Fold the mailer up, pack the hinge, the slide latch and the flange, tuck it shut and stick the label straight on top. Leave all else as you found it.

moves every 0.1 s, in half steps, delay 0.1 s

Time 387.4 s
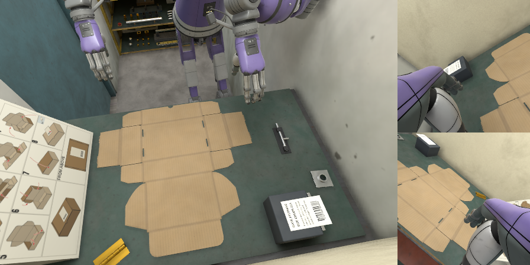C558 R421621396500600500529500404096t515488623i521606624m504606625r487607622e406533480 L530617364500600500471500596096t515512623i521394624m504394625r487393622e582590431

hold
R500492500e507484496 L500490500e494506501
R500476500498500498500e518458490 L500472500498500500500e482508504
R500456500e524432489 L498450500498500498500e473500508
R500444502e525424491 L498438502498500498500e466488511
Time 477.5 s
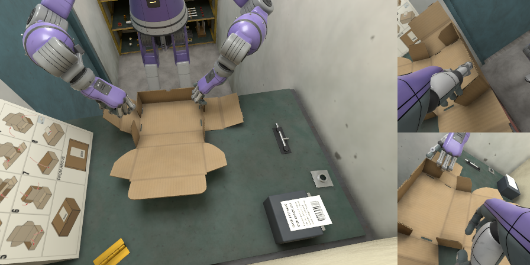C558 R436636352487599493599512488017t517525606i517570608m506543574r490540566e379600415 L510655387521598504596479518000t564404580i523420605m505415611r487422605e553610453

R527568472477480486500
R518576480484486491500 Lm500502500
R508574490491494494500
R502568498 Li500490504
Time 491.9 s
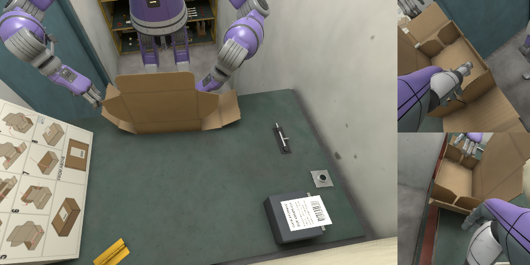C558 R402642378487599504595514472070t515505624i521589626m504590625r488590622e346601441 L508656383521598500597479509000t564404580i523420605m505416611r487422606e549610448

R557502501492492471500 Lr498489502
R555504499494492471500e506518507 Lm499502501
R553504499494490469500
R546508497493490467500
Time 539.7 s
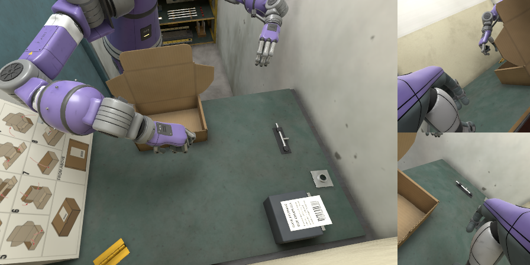C558 R478638319503600495599498515030t516514611i516573608m506543574r490540567e387596350 L556640418481584450520553582029t515475624i521431625m504430626r488430621e539627525

R428510407494546499500t501510498e456490513
R429514412494544499500t500502499i501496499r500500499
R429516410494544499500t499497500i500499500
R431520410494544499500t500500499
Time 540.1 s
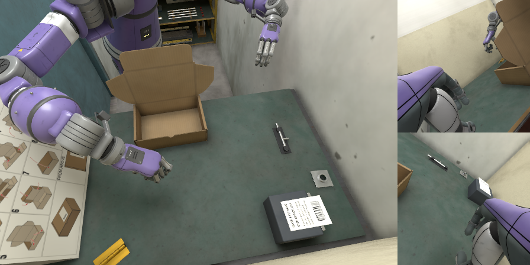C558 R463640301501600491599497483018t517523607i518567607m506543574r490540566e379595352 L556640418481584450520553582029t515475624i521431625m504430626r488430621e539627525

R430522408494544501500
R431526410494544501500
R431530414494542501500t500504499i500496498m500500498r500500499
R431534412494544501500t500502501i500501500m500501500r500500501e509504496
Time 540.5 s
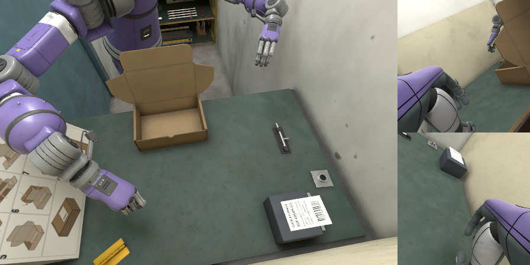C558 R448645283498599488589496454017t517523606i517568608m506543574r490540566e378596353 L556640418481584450520553582029t515475624i521431625m504430626r488430621e539627525

R433538412494544501500t500501501i500501500r500500501e519504494
R436542415495542503500m500500501
R442542424495538503500
R463530450496524503500
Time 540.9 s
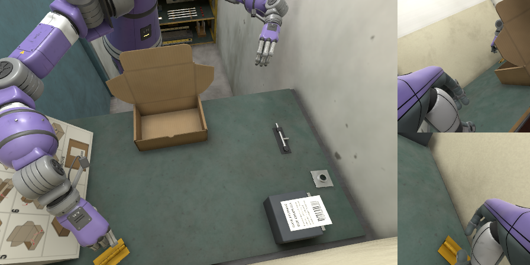C558 R434653265493599486571496430016t517525607i517568608m506544574r490540566e384598351 L556640418481584450520553582029t515475624i521431625m504430626r488430621e539627525

hold
R500500498
R502500502498500500500
hold
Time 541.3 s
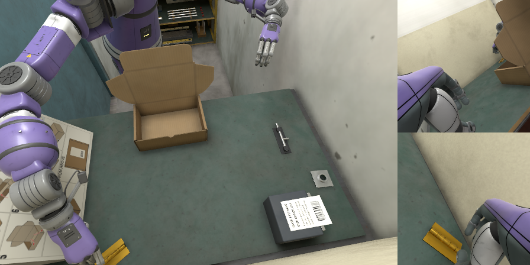C558 R430655261491599486566495425016t517525607i517568608m506544574r490540566e385599351 L556640418481584450520553582029t515475624i521431625m504430626r488430621e539627525

hold
R514528487
R525556474500498500500
R528574476
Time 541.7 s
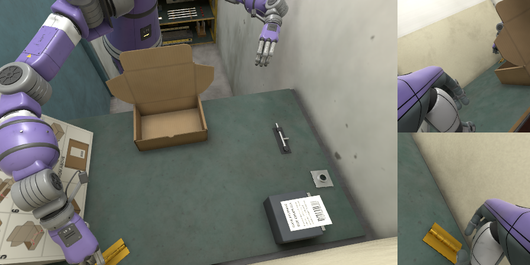C558 R432659259491599485566495425016t517525607i517568608m506543574r490540566e391602349 L555640418481584450520553582029t515475624i521431625m504430626r488430621e539627525

R519570482
R508558490
R504540497
R500522500
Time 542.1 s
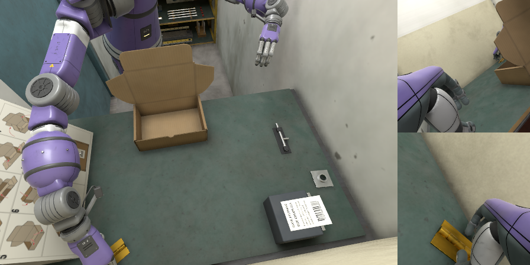C558 R435672256491599486566495425016t517525607i517568608m506543574r490540566e404609349 L556640418481584450520553582029t515475624i521431625m504430626r488430621e539627525

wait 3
Rt501500501
hold
Rt501505500i500495500
hold
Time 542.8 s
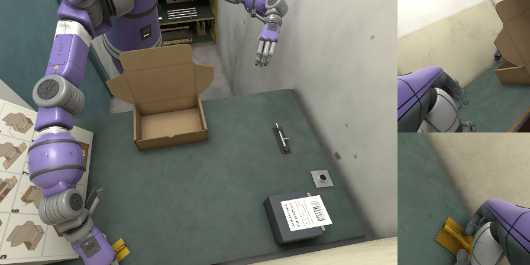C558 R435673256491599485566495425015t517526606i517568608m506543574r490540566e404609349 L556640418481584450520553582029t515475624i521431625m504430626r488430621e539627525

Ri501495500
Ri501495500
R500506500i500495500
Rt500501501
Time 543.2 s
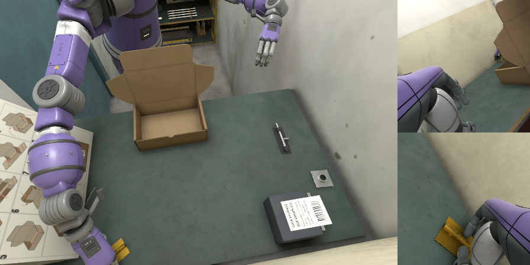C558 R435673256491598485566495425007t517530606i518562607m506543574r490540566e404609349 L556640418481584450520553582029t515475624i521431625m504430626r488430621e539627525

Rt500503501i500496501
Rt500504501i500496501
Ri500495501
Rt501504500i500501500
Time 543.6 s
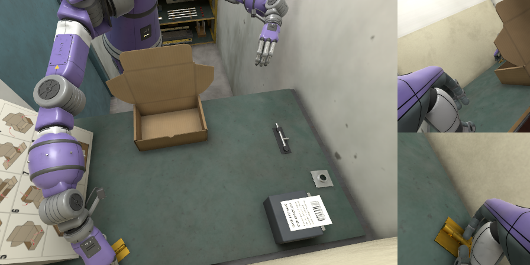C558 R435673256491598485566494425002t517534606i518558608m506543574r490540566e405609349 L556640418481584450520553582029t515475624i521431625m504430626r488430621e539627525

R498506502t501502500
Rt501502498i501496498m500500499r500500499
Rt501505497i502491496m500500497r500500497
Rt501508495i502488494
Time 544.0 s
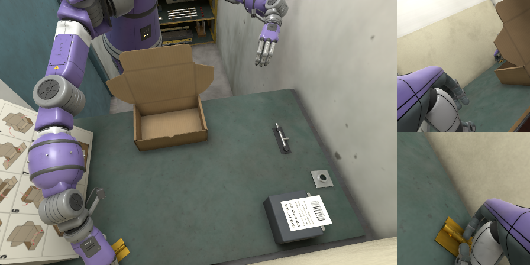C558 R435673256491598485566494425001t517535606i519558607m506543574r490540566e404609349 L555640418481584450520553582029t515475624i521431625m504430626r488430621e539627525

Ri502489495m500500497r500500497
Rt501510496m500500497r500500497
Rm500500497
Rm500500497r500500497
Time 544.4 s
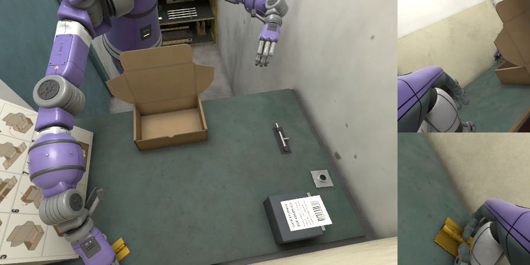C558 R435673256491598485566494425000t518535606i521557608m506544569r490540562e404609349 L556640418481584450520553582029t515475624i521431625m504430626r488430621e539627525

hold
R500498500m500500497r500501497
R500492502
R500482502t501510495m500500497r500501497
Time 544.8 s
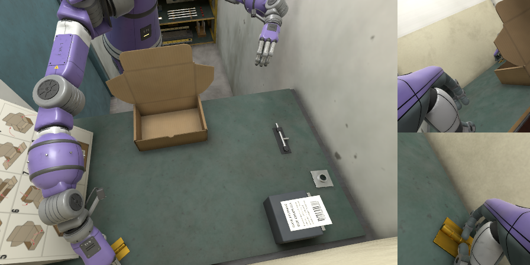C558 R435673256491599485566495425000t518535606i521556608m506544566r490541558e404609349 L556640418481584450520553582029t515475624i521431625m504430626r488430621e539627525

R498466502t501506496i499493496r500501498
R507454515500494500500t501504497i499495497m500501498r500501498
R519452541500486500500i499495497r500501499
R529454563500478500500t501507496i501494496m500501499
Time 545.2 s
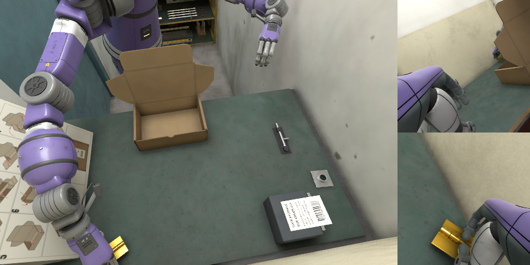C558 R437665259491598485569495428001t518534606i519556608m506544563r490543556e394605349 L556640418481584450520553582029t515475624i521431625m504430626r488430621e539627525

R535454583500472498500t501508496i501493496
R542454594500470498500t501509495i501492495
R543456601500466498500t501510494i501491494
R545462601502466498500t501511494i502490494e452476516
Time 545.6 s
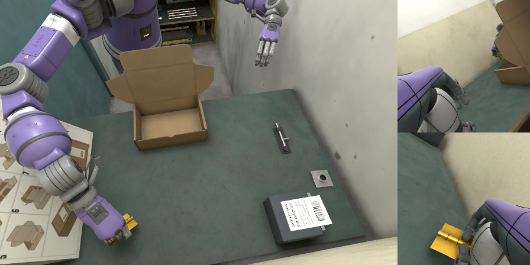C558 R445656277495598482583494444002t518534607i519556608m506545563r490543556e378600353 L556640418481584450520553582029t515475624i521431625m504430626r488430621e539627525

R545468601502464498500i502490494
R548472605502464498500
R548478606502462500500
R548484606502462500500
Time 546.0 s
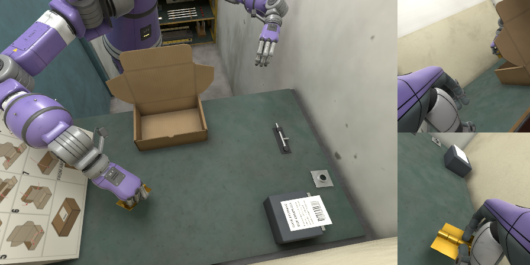C558 R455650298501598481594493466002t518534607i519556608m506545563r490543556e371597356 L556640418481584450520553582029t515475624i521431625m504430626r488430621e539627525

R548488605500464498500
R548490606500464498500
R548494606502464498500
R550498606502462498500e511498494
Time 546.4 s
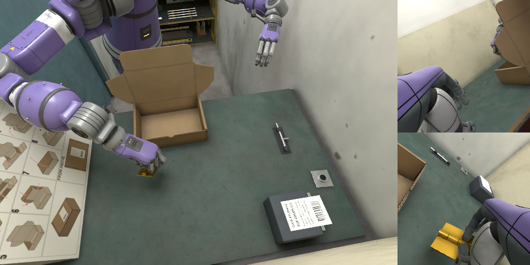C558 R465648320506598481599492491002t518534607i519556608m506545563r490543556e370597357 L556640418481584450520553582029t515475624i521431625m504430626r488430621e539627525

R550500606502462498500
R550500606502462498500
R546502605502464500500
R546504607500464500500
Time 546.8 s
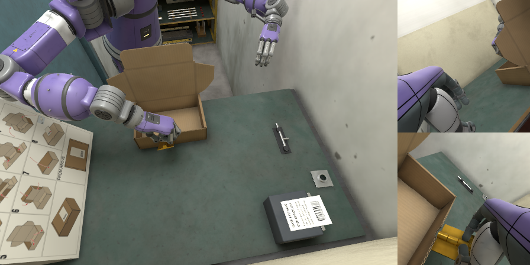C558 R475649341512598484598491517002t518534607i519556608m506545563r490543556e374598355 L556640418481584450520553582029t515475624i521431625m504430626r488430621e539627525

R548502606500464498500
R547506603502464498500
R540528586502470498500
R527558562502480500500e535526493
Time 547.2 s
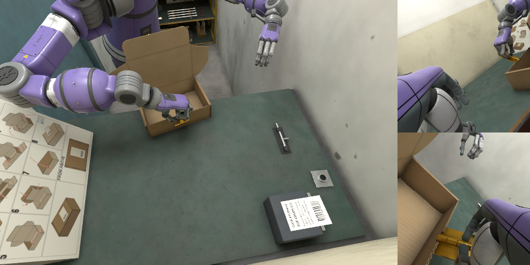C558 R485651361516598487591490540002t518534607i519556608m506545563r490543556e383602352 L556640418481584450520553582029t515475624i521431625m504430626r488430621e539627525

R513586532502490500500
R504598511
R500584500
R500560500
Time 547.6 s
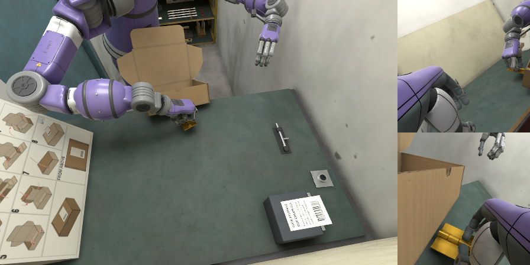C558 R487669365517598489589490544001t518534607i519556608m506545563r490543556e386609352 L556640418481584450520553582029t515475624i521431625m504430626r488430621e539627525

R500532500
hold
hold
hold
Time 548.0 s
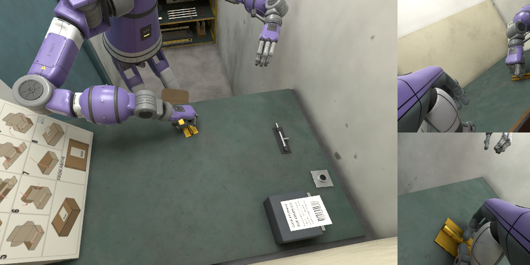C558 R487673366517598489589490544002t518534606i519556608m506545563r490543556e387611353 L556640418481584450520553582029t515475624i521431625m504430626r488430621e539627525

hold
hold
hold
hold
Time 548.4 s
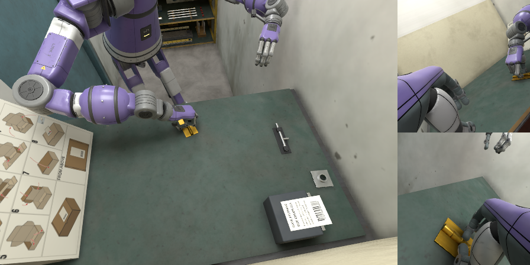C558 R487673366517598489589490544002t518534606i519556608m506545563r490543556e387611353 L556640418481584450520553582029t515475624i521431625m504430626r488430621e539627525

hold
hold
hold
hold
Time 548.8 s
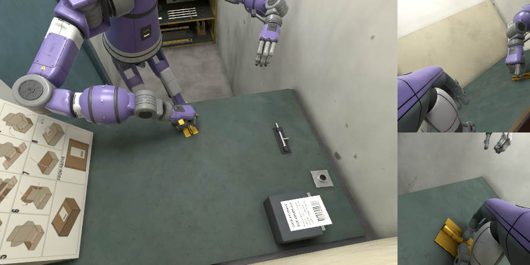C558 R487673365517598489589490544002t518534606i519556608m506545563r490543556e387611353 L556640418481584450520553582029t515475624i521431625m504430626r488430621e539627525

hold
hold
hold
hold
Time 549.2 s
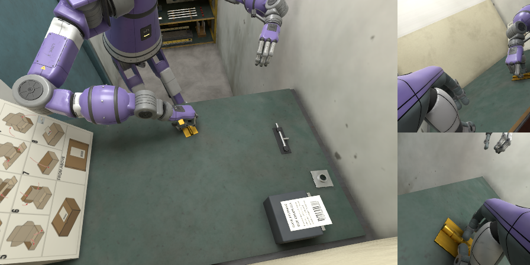C558 R487673365517598489589490544002t518534606i519556608m506545563r490543556e387611353 L556640418481584450520553582029t515475624i521431625m504430626r488430621e539627525

hold
hold
Rt500510494
hold
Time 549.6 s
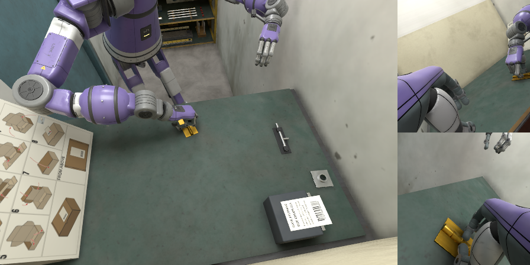C558 R487673365517598489589490544002t518534606i519556608m506545563r490543556e387611353 L556640418481584450520553582029t515475624i521431625m504430626r488430621e539627525

hold
hold
hold
R504476469
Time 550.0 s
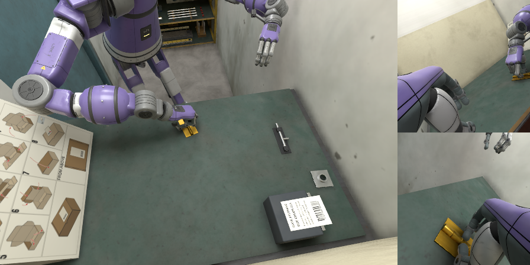C558 R487673365517598489589490544002t518534606i519556608m506545563r490543556e387611353 L556640418481584450520553582029t515475624i521431625m504430626r488430621e539627525

R510454437
R512454410
R511476406
R510490398
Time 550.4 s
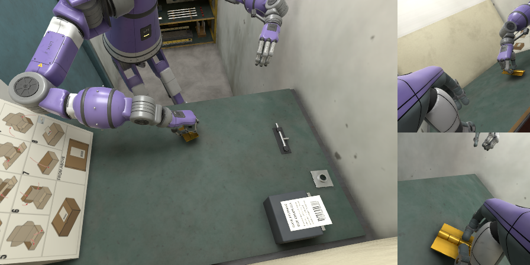C558 R489666350517598489589490544001t518534606i519556608m506545563r490543556e388608351 L556640418481584450520553582029t515475624i521431625m504430626r488430621e539627525

R508496398e529500494
R508498400e535500493
R508498398498500500500
R508500398
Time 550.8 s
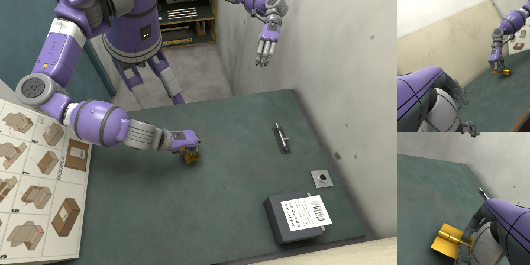C558 R490666329517598489589490544001t518534606i519556608m506545563r490543556e395609350 L556640418481584450520553582029t515475624i521431625m504430626r488430621e539627525

R508502398
R509518406
R510536418
R508540441
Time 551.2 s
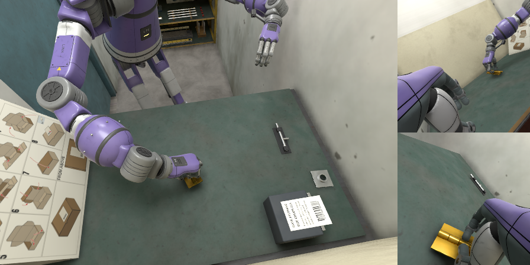C558 R491669310517598489589489545001t518534606i519556608m506545563r490543556e410612350 L556640418481584450520553582029t515475624i521431625m504430626r488430621e539627525

R505536464t500508496i502492495
R501522485t500503499i501497498
R501508494t500499500i499500500
Rt500498500i500501500
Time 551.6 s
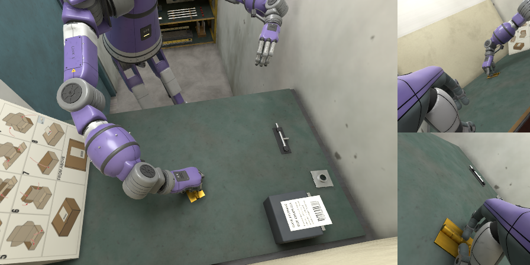C558 R492673306517598489589489544002t518534606i519557608m506545563r490543556e417613351 L555640418481584450520553582029t515475624i521431625m504430626r488430621e539627525

Rt500497500i499502500
Rt500497501i500503500
Rt499493501i498508500m500500502r500499502
R498504500t499489502i498513500m500499506r500499505
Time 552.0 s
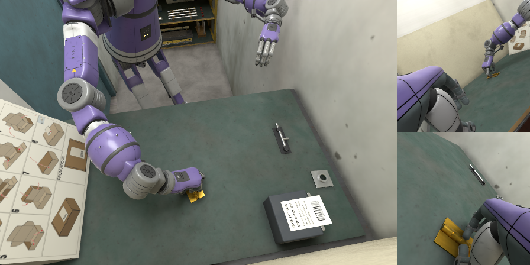C558 R492673305517598488589490544006t518532605i518560608m506545563r490543556e417613351 L556640418481584450520553582029t515475624i521431625m504430626r488430621e539627525

Rt499487502i499510500r500499505
Rt499489502i499504500m500500506r500499506
Rt499492502m500500506r500499505
Rt500495501i500499500r500499504
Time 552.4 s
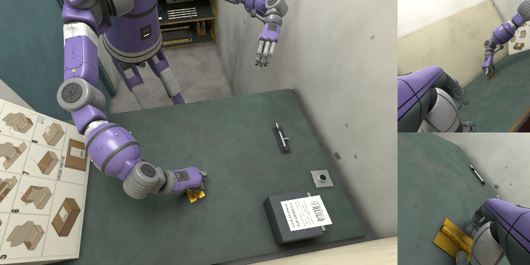C558 R493673306517598488589490544021t516521606i517569608m506544571r490541563e417613351 L556640418481584450520553582029t515475624i521431625m504430626r488430621e539627525

Rr500499503
Rt501498500m500500501
R496500501t501499500
R496466501
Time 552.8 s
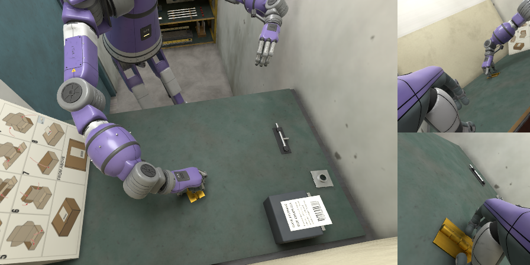C558 R492673306517598488589490544022t516520606i517569608m506544574r490540566e417613351 L556640418481584450520553582029t515475624i521431625m504430626r488430621e539627525

R498428500t501501501e475464487
R500402500t500505500e476450484
R500408500t500506500e481454488
R500440500
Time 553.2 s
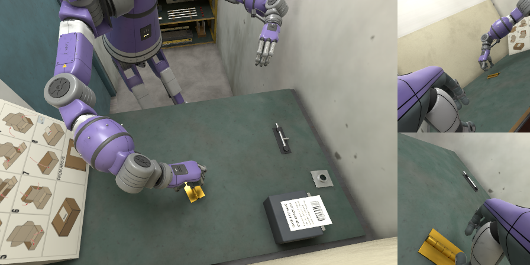C558 R492656305517598488589490544018t517523606i517569608m506544574r490540566e412605348 L556640418481584450520553582029t515475624i521431625m504430626r488430621e539627525

hold
hold
hold
B499500500
B493503500
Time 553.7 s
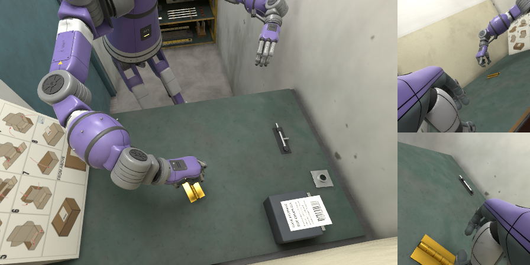C558 R492653305517598488589490544016t517525606i517569608m506544574r490540566e411604348 L556640418481584450520553582029t515475624i521431625m504430626r488430621e539627525

B482507500
B468513499
B455518499
B447521499
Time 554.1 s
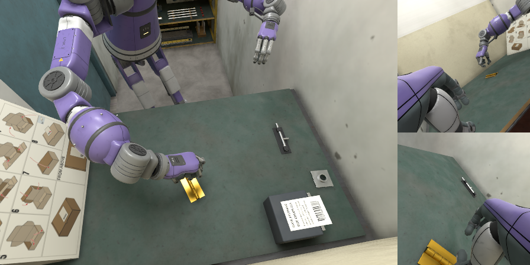C558 R489654314517598489589490544016t517525606i517569608m506544574r490540566e408604359 L553640427480585450520553582029t515475624i521431625m504430626r488430621e535627536

B441523499
B441523499
B443523499
B448521500
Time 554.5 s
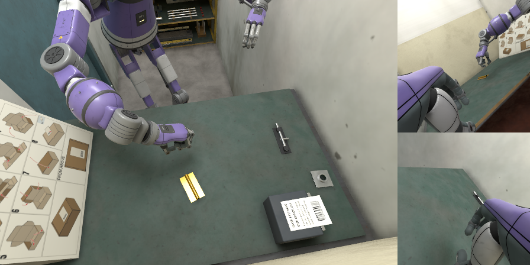C558 R481653338517598488589490544016t517525606i517569608m506544574r490540566e399604384 L545640451480584450520553582029t515475624i521431625m504430626r488430621e528627561

B457517500
B470511500
B484506499
hold
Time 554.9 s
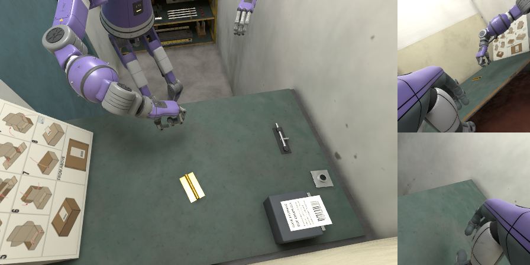C558 R475653356517598488589490544016t517525606i517569608m506544574r490540566e395604398 L539640468481584450520554582029t515475624i521431625m504430626r488430621e523627575

hold
hold
hold
hold
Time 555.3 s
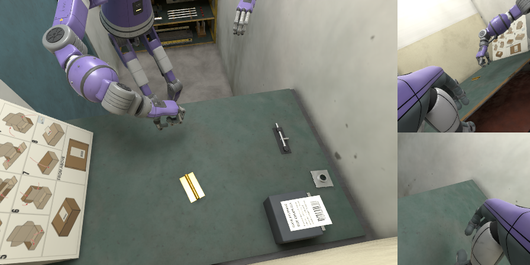C558 R475654355517598488589490544016t517525606i517569608m506544574r490540566e395604398 L539640467480584450520553582029t515475624i521431625m504430626r488430621e523627574

hold
hold
R502500532502502498500 L496524501508490519500t500504500i500496500m500497499r500496500
R503500567504502497500 L491548506518478537500t500509500i500491500m500491499r500491500
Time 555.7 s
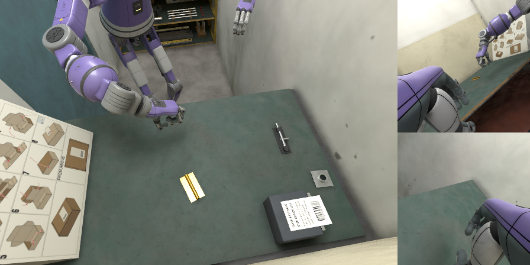C558 R475653355517598488589490544016t517525606i517569608m506544574r490540566e393604398 L539640468480584450519553582030t515475624i521431625m504430626r488430621e523627575

R501500586505502497500 L487562509522472549500t500510500i500490500m500491500r500490500
R503498585507502494500 L487562509522472549500
R505500583507504494500 L491562508522472549500
R505500585507504494500 L492564510522472549500
